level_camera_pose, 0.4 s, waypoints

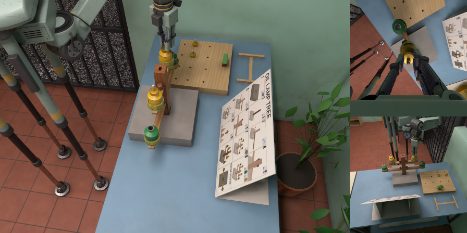R -58 700 832, 0 100 -1, 78 -1 -63, 22. Base. Camera 1033, -3 82 58, 100 4 0
R486675458500600499578499437022 B500500500

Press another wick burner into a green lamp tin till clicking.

R486667459500600500578499437022 B500501500
